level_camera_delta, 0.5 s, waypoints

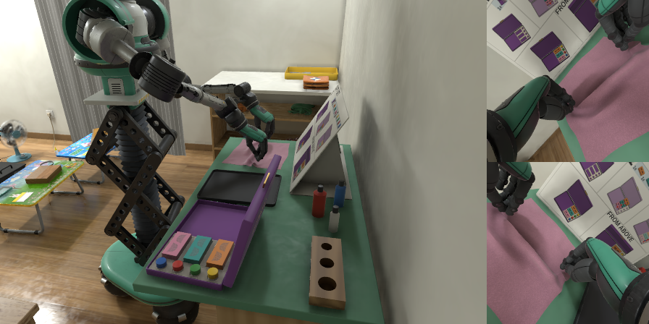R 39 524 1106, 1 100 1, 100 -1 3, 0, tips 14 51 120, 23 46 124, 4 50 125, -13 51 122, -28 53 109. L 76 525 1283, 1 100 0, -88 1 48, 0, tips 13 -43 124, 22 -51 126, 4 -51 126, -12 -51 122, -28 -53 109. Base. Camera 1358, -1 45 90, 100 2 0

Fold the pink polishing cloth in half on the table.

R494500498500500500542t499466503i502528503m500526501r501523500l500523500 L496500504500500502539t501526500i499478500m500479500r500475500l499479500 B500500500
